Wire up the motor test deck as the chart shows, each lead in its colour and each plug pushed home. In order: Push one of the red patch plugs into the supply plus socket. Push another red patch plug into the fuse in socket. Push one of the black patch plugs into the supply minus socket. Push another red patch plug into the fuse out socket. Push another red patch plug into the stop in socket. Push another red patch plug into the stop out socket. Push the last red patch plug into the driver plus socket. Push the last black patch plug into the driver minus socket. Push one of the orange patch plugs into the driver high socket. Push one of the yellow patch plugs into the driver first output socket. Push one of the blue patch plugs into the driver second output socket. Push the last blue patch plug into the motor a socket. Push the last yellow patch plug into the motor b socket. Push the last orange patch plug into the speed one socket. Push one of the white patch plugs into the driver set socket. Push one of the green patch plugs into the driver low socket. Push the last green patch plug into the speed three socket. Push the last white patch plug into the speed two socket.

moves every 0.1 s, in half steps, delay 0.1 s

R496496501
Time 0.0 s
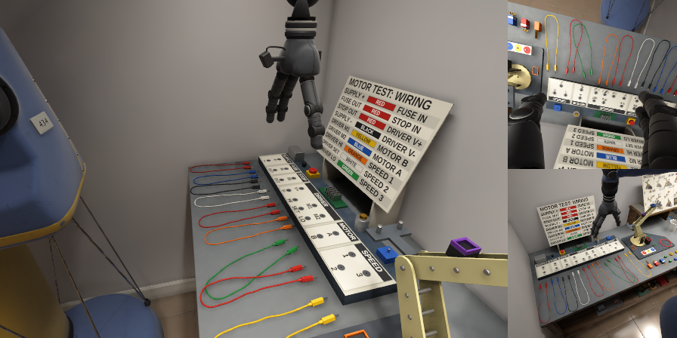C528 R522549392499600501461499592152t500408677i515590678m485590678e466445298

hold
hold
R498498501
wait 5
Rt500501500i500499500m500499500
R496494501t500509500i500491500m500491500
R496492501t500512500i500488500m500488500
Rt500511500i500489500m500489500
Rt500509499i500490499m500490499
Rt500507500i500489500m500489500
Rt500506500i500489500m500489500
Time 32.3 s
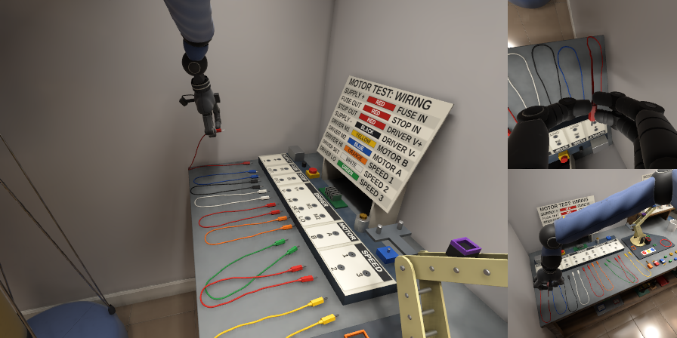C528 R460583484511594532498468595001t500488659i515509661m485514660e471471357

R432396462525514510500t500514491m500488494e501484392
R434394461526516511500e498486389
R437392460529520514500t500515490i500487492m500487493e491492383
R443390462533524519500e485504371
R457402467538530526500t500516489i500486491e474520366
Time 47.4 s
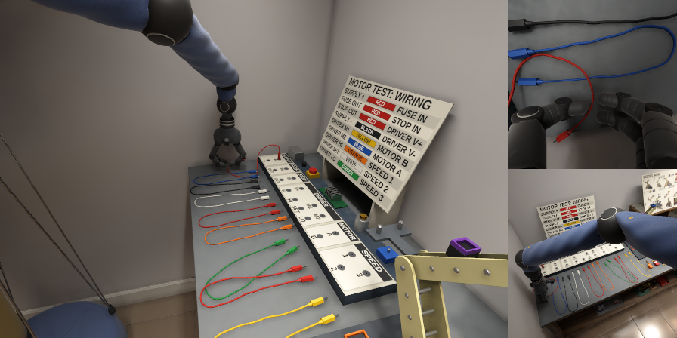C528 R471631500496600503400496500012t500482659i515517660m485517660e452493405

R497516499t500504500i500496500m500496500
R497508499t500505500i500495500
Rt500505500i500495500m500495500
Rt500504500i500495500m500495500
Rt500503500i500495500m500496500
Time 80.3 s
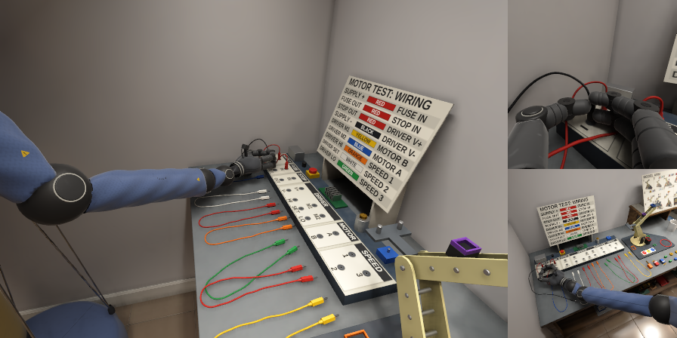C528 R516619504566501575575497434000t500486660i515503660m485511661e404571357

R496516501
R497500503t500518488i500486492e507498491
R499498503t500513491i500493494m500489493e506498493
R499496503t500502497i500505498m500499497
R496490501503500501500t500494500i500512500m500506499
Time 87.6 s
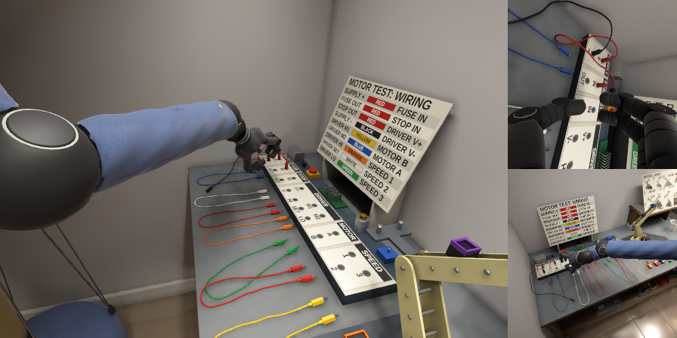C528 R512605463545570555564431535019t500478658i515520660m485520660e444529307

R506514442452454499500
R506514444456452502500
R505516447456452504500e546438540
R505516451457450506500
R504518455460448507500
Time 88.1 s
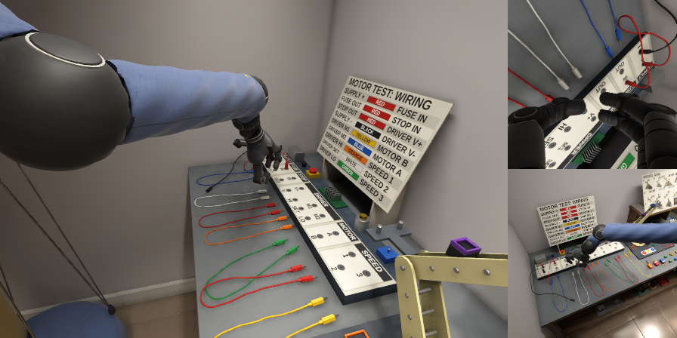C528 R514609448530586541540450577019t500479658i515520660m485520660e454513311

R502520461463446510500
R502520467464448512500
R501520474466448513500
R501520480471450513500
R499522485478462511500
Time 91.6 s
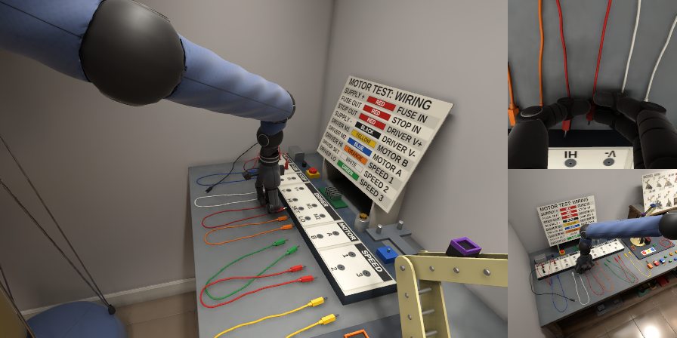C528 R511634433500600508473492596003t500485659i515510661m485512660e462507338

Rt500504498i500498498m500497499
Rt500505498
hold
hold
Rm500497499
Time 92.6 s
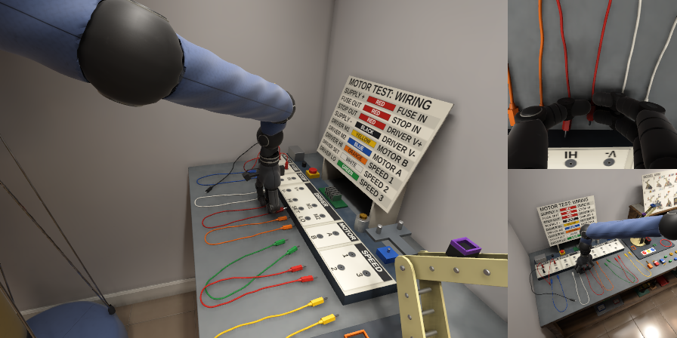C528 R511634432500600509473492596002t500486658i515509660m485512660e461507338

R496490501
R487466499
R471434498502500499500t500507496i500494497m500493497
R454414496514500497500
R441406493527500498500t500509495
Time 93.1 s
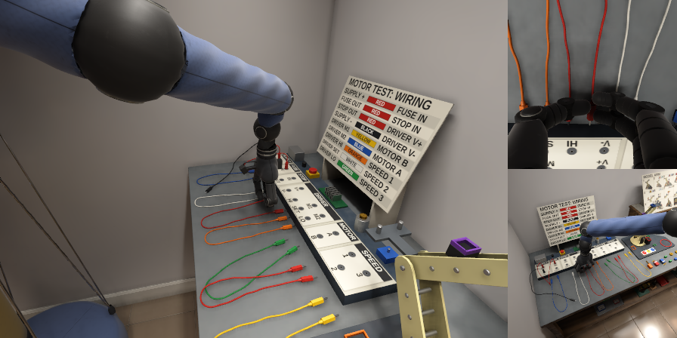C528 R508626432501599510473490596002t500486658i515509660m485512660e462504333

R433408492536502499500i500493496m500492496e474488360
R429402495539506502500e466490361
R424398497541506506500t500510495i500492496m500491496e459492366
R420400499538506509500
R418398499537508512500t500511494i500491495m500490495
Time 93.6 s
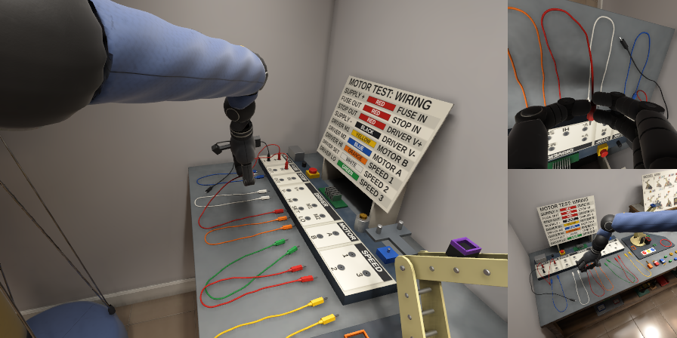C528 R493603431502593537477465591001t500486658i515509660m485512660e456501299

R419398501535510514500
R419396501536510516500t500512493i500490494m500489494
R420398503535510519500e452488414
R420400505534512521500t500513492i500489494m500488494e455484421
R422398509533514524500
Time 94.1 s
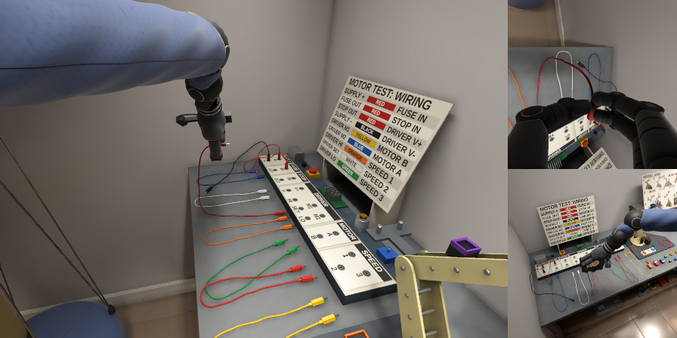C528 R471574431497576564492435576001t500487659i515509660m485512661e445498274

R421398511535516529500
R421396518537520535500t500515491i500488493m500487493
R427402522537524539500
R441414529536526544500t500516490i500487492m500486492
R459434537538528548500
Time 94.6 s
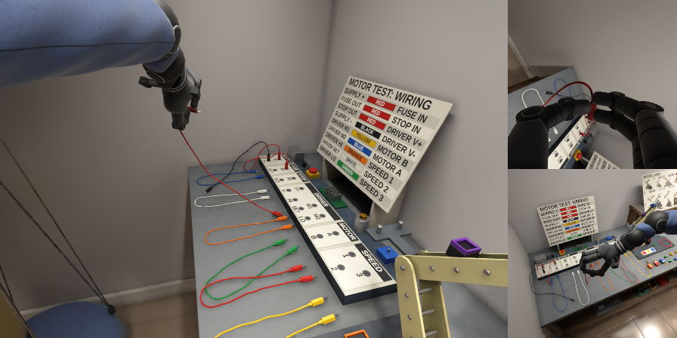C528 R453550434492556582522420556001t500487659i515509661m485512661e434497258

R481460546536532548500
R506486549532534550500t500517489i500486491m500485491e472554504
R532514556530536551500
R552538557527536548500
R566560560526538546500
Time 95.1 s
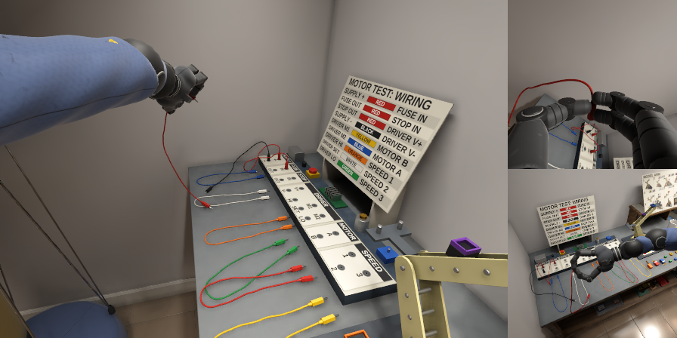C528 R453543447501528596571432519001t500487659i515509661m485512661e427509258

R578572558524540540500
R580580553520538535500e474596561
R581584548518536530500e476590565
R582586546516534526500
R583588543516536524500
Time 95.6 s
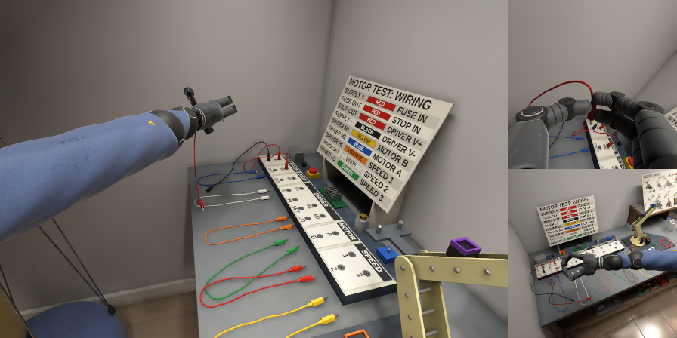C528 R474562461524514596590459484001t500487659i515509661m485512661e422533273

R582588541515536522500
R582590539514536520500e464584589
R581588537515536518500e464578595
R581590537517538515500e459580606
R578594536516540513500e454580619
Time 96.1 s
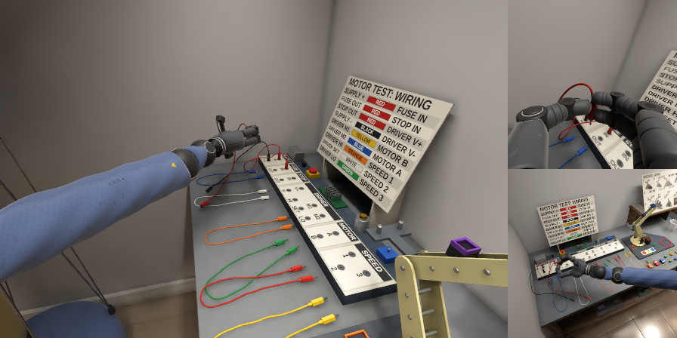C528 R496584471548509587587481454001t500487659i515509661m485512661e414554294

R575594533515544511500e455572627
R569584529516546509500e457562634
R561582526516546507500e462552641
R547572521510534505500e464538623
R531560514505520502500e476522588
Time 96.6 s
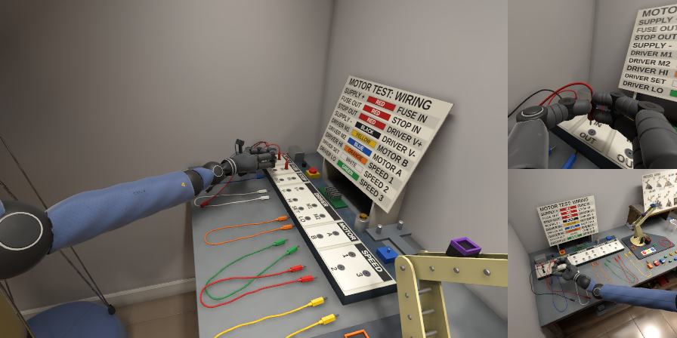C528 R516607479574503567567497426001t500487659i515509661m485512661e403571326

R515536505e489510549
R504514500e496506523
R500500500
hold
hold
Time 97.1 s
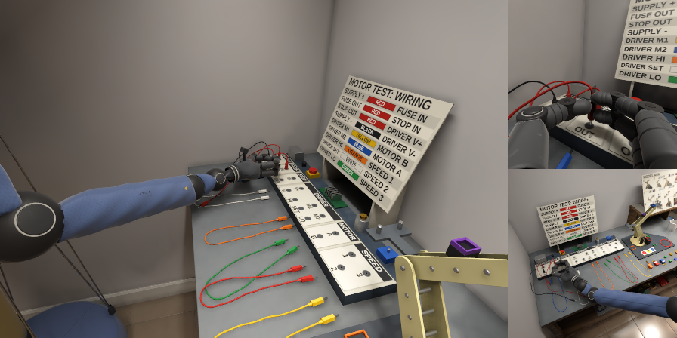C528 R519614480578502563563498422001t500487659i515509661m485512661e400574337

hold
hold
hold
hold
R506502510499500498500
R511508517497500497500
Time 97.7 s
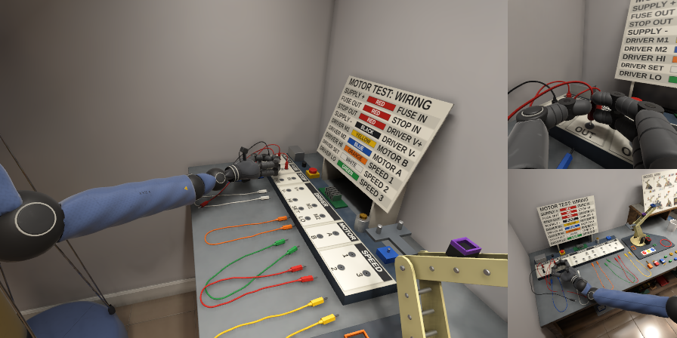C528 R519614480578503562562498422001t500487659i515509661m485512661e400574337

R508510514497500497500
R501512504
R498508501
R498508501
hold
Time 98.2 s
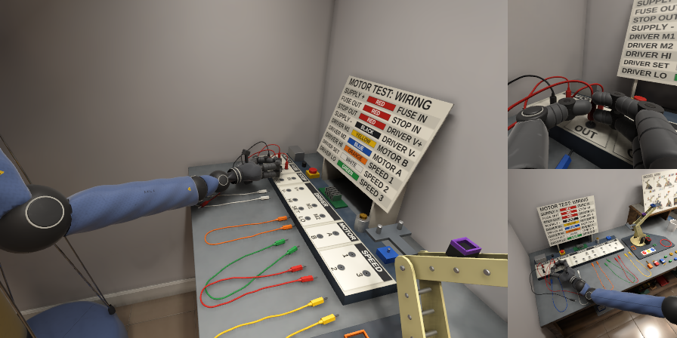C528 R521617482578502562562496422001t500487659i515509661m485512661e400574342

hold
hold
R498506501
R498512501
R498516501
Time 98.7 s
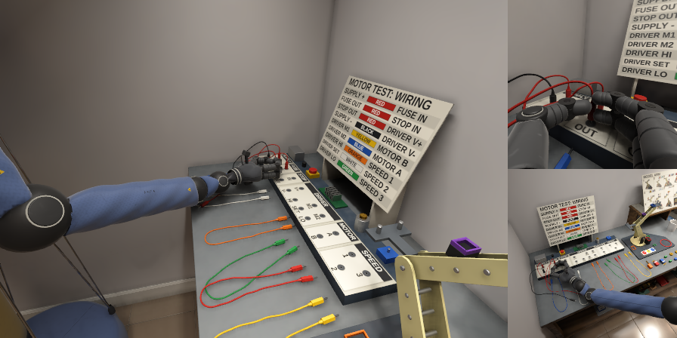C528 R521618482578502562562496422001t500487659i515509661m485512661e400574342

R498516501
R498520501
R498524501
R497526499
R496532500
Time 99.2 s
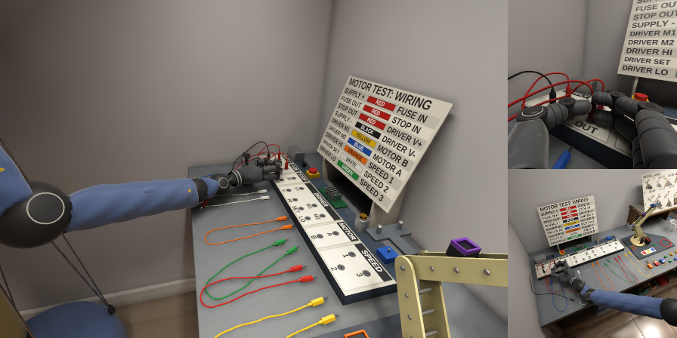C528 R521619482578502562562496422001t500487659i515509661m485512661e400574345

hold
R501502502500500500500
hold
hold
hold
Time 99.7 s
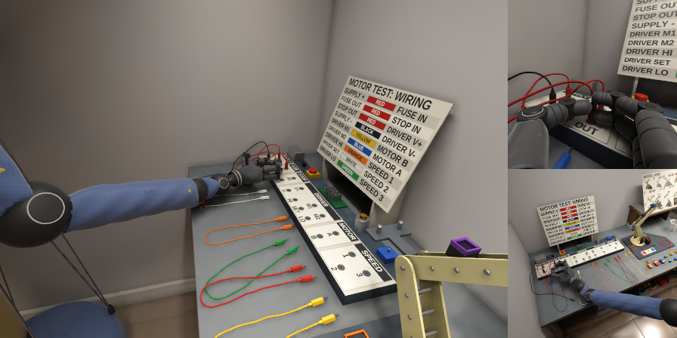C528 R521619483578501562562496422001t500488658i515509661m485513661e400574345

hold
R498498501
hold
Rt500511493i500491494m500489494
R498496501t500501497i500502497m500498497
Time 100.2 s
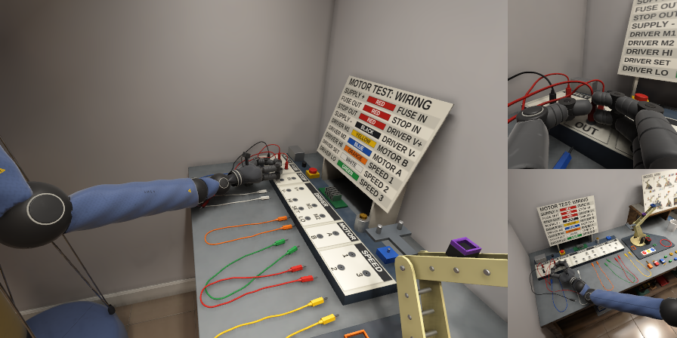C528 R521619483578501562562496422001t500488658i515509661m485513661e399574345

R497490499501500504500t500493500i500509499m500505499
R496482495505500509500t500492501i500510500m500506500
Rt500492502i500509501m500506501
Rt500496501i500504501
Rt500499500i500501500m500501500
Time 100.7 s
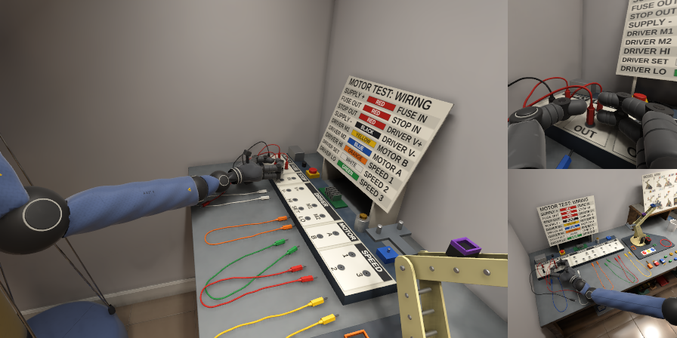C528 R522617482578503562562500422015t500480659i515518660m485518660e399575342

R496496501t500507500i500495500m500496500
Rm500495500
Ri500495500m500495500
Rt500504500i500495500m500495500
Rt500503500i500495500m500495500
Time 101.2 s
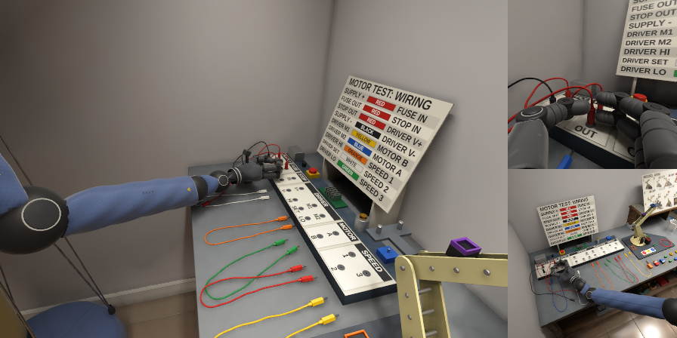C528 R521617482578503562562500422006t500486659i515514660m485514660e399574342

Rt500498500i500495500m500495500
Ri500495500m500500499
Rt500505496i500496497m500496497
Rt500513492i500493494m500491494
Rt500517489i500490492m500487492
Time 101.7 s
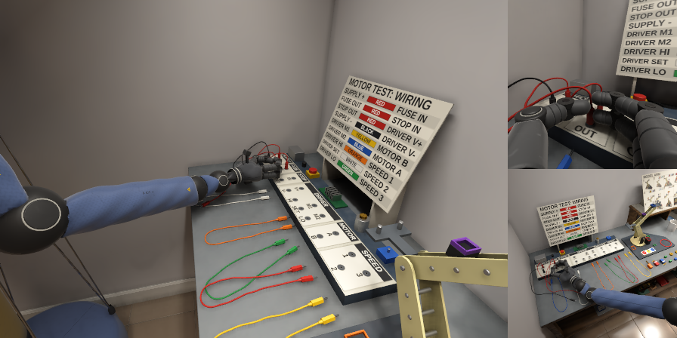C528 R521617482578503562562500422000t500487658i515507659m485512660e399574342

Rt500516490m500486492
Ri500492496m500485492
Rt500515490m500484492
Rt500515490
hold
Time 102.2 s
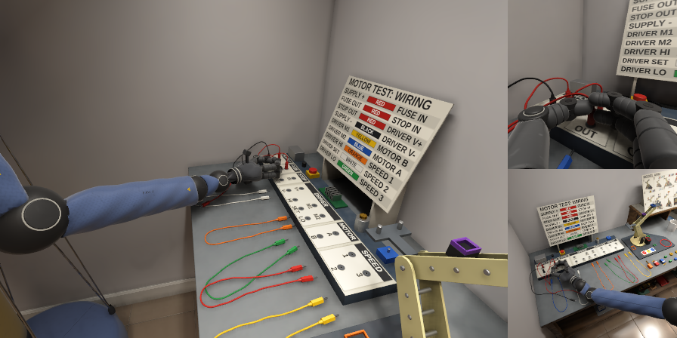C528 R521617482578503562562500422000t500489658i515503657m485513660e399574342

R498500501
R498506501
R498512501
R498520501t500516489i500492496m500483491
R498524501
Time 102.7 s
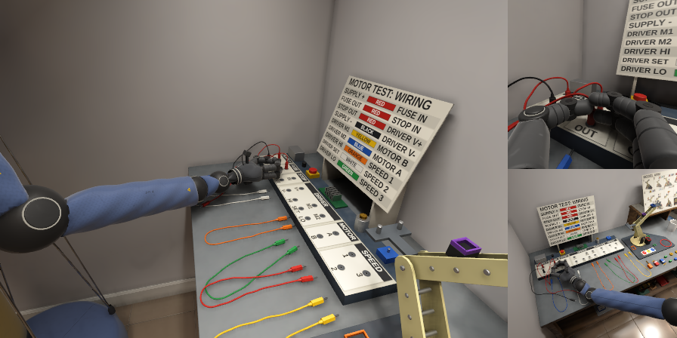C528 R521618482578502562562500422000t500490659i515503657m485513661e399574342

R497528499
R497532499
R497534499
hold
hold
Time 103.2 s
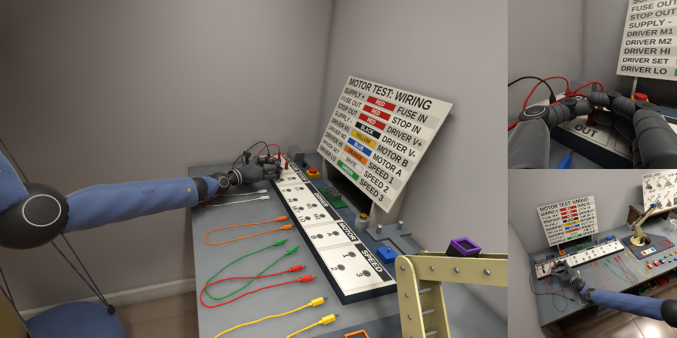C528 R521618482578501562562500422000t500490659i515503657m485513661e399574345

R497518497
R497504497500500500500
R497500499t500510492i500498498m500489494e502500495
Rt500499498i500509502m500499498
Rt500490501i500517504m500505499
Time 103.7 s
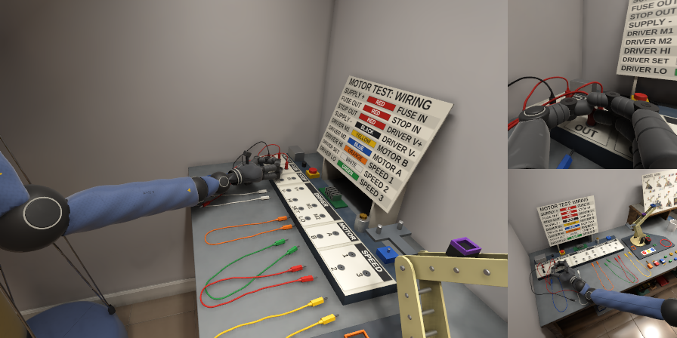C528 R522618482578502562562501422000t500490659i515501656m485513660e399575343

Rt500489501i500517504m500507500
Rt500489501m500508501
Rt500494500m500504501
Rt500499499m500501500
Rt500502500
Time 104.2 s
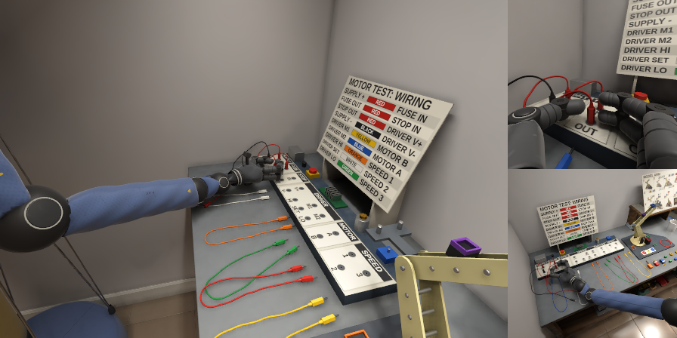C528 R521618482578501562562501422019t500477659i515519660m485520660e399575343

R497494499t500502500
R496490500
R490484495
R484476491t500499500i500501500m500501500
R475466484
R469456480
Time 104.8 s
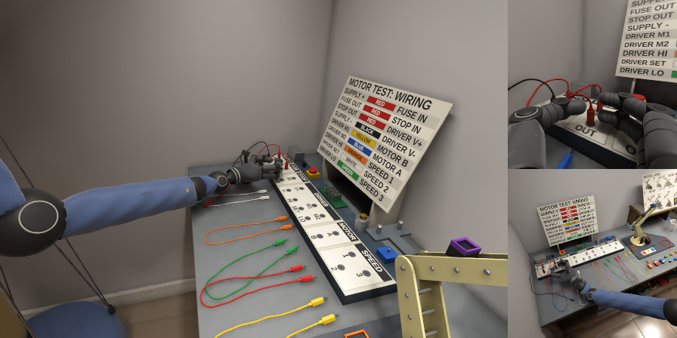C528 R520616480578502562562501422017t500479659i515519660m485520660e398575340

R467454476e494500451
R468458478e496498456
R480472486
hold
hold
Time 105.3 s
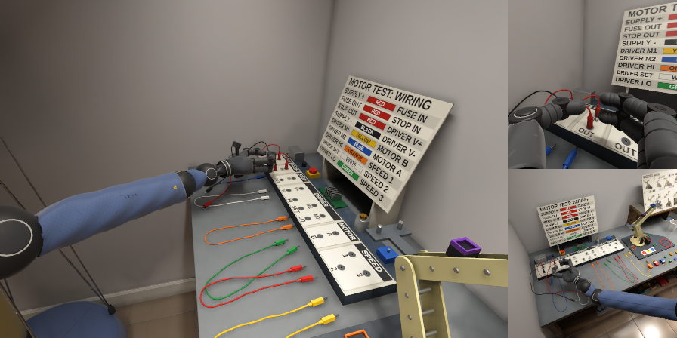C528 R513606475578502562562501422019t500478659i515520660m485520660e396575328

hold
R493486498492500501500
R489476494482500503500
R483474489464502507500
R478478487451504512500e532476462
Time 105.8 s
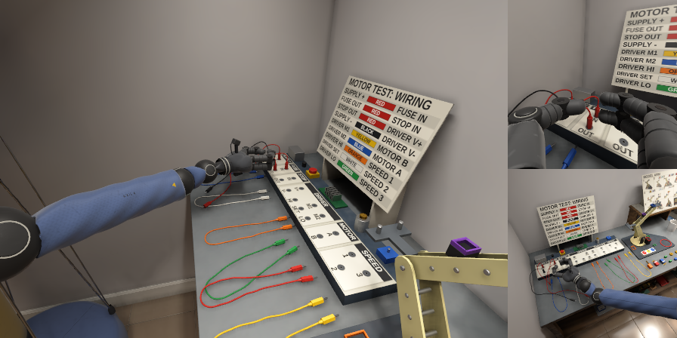C528 R512604474578506562562496422019t500478659i515520660m485520660e397574326

R471482481444506517500e537474469
R465486477441506519500e536476482
R454490470440508521500e530480495
R447492467442510522500e531482509
R439498457444512526500e532482517
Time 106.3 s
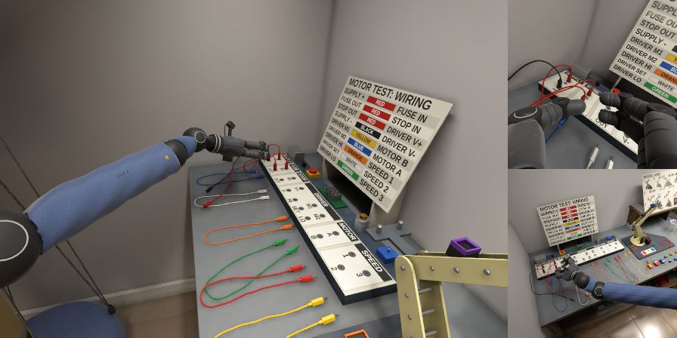C528 R505601468577543546561468428019t500478659i515520660m485520660e405569319

R431504449443514530500e539480524
R420510443447516535500e536482527
R415518441452518538500
R410524438459518544500
R412528439467516547500
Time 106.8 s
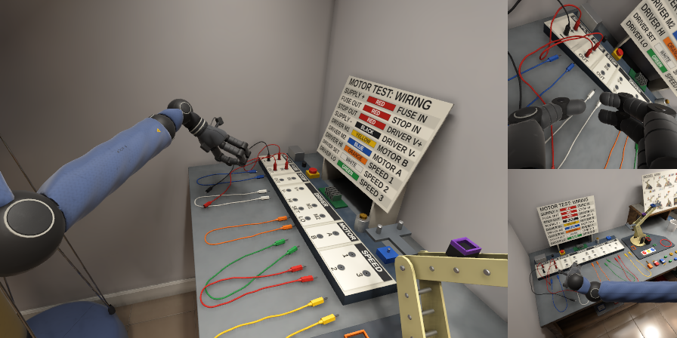C528 R486605453565575511565453440019t500478659i515520660m485520660e413564322

R410536440478514554500e400570551
R416540444486512557500e381574563
R431544456497508559500e365572582
R449544468505504556500
R467544481508502542500
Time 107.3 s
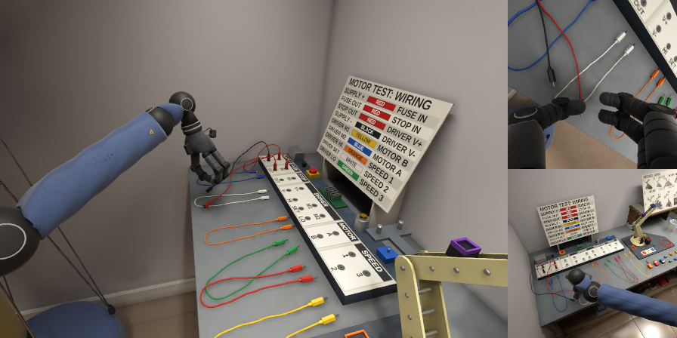C528 R465614437524597493577477441019t500478659i515520660m485520660e387580335

R481536490506500526500
R492522495
hold
hold
hold
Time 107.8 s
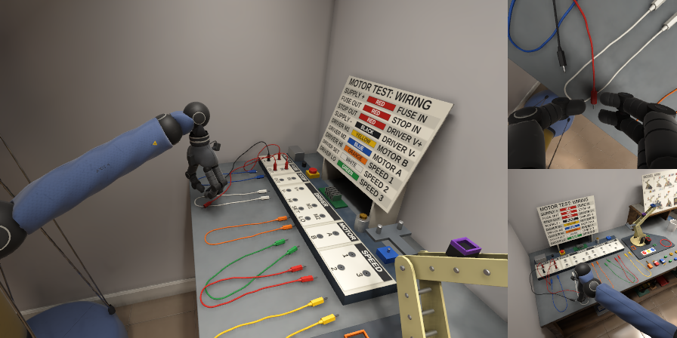C528 R460622434502600497580497440019t500478659i515520660m485520660e371586347

R495510493500498500500
R492526484500496500500
R491538482500494500500
R492538486
R495536491500498500500
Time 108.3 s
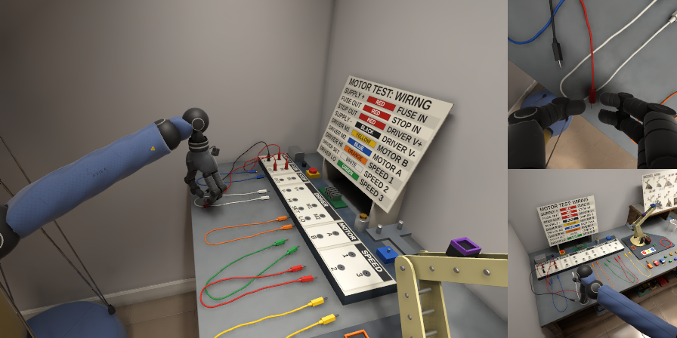C528 R459627431502600497581497442019t500478659i515520660m485520660e368586345

R497528497
R498522501
R499514503
R504506509
R508502516
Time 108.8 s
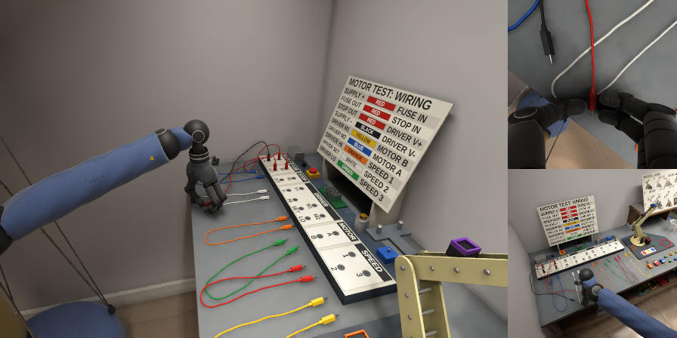C528 R459634430502600497582497443019t500479658i515520660m485520660e365587346

R512502521
R512500521
R508502514
R502504506t500498502
hold
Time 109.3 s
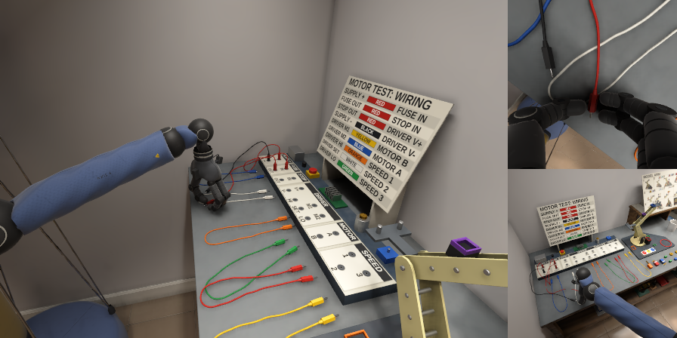C528 R461634434502600497582497443018t500479657i515520660m485520660e367587350

Rt500503502i500495500m500495500
hold
Rt500498502m500495500
Rt500497501i500494500m500495500
Rm500495500
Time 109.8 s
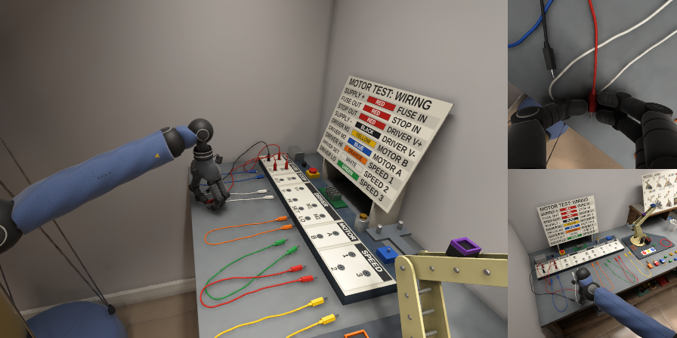C528 R461635434502600497582497443012t500481657i515516660m485516660e367587350

Ri500494500m500495500
Ri500494500m500495500
Ri500494500m500495500
Ri500499499m500495500
Rt500501501i500498499m500499499
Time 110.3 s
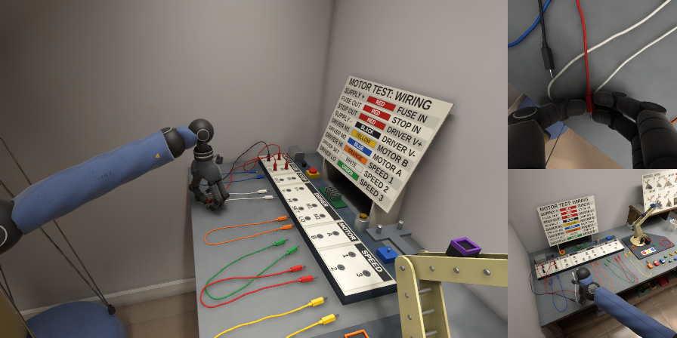C528 R461635434502600497582497443008t500480657i515510661m485510661e367587350

Rt500504500i500496498m500498498
Rt500505499i500494497m500496497
Rt500506499
hold
hold
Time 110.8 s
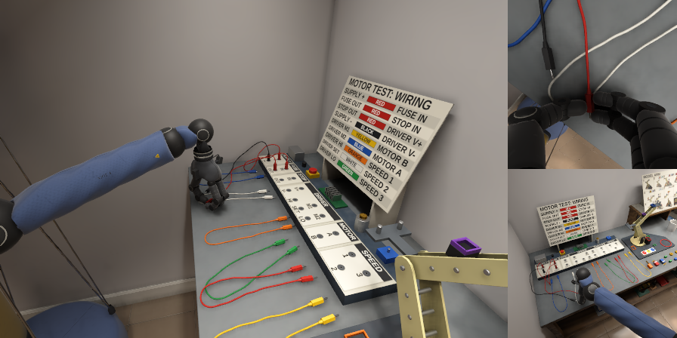C528 R461635434502600497582497443006t500481656i515510660m485508660e367587350

R500494500t500509497i500491495m500492496
R500484500501502497500t500514494i500487493m500488493
R506468504503512492500t500516492i500485491m500487492
R513458506508524486500t500516492i500485492
R525454510515538477500m500487493
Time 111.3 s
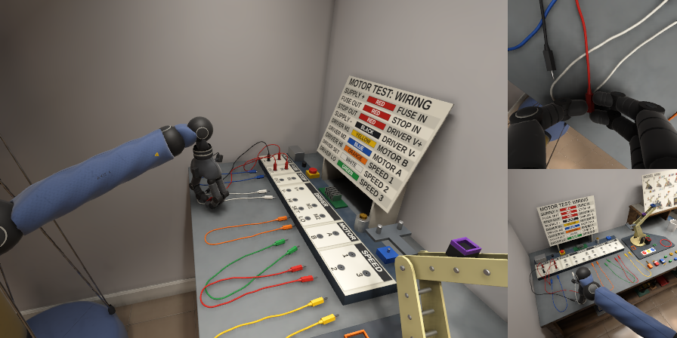C528 R462632434504600498580496440003t500482657i515509660m485507659e367587349

R535458514518550469500
R548458520517552461500
R566458526515550456500
R582460530515544451500
R598458537514538447500t500513492m500491495
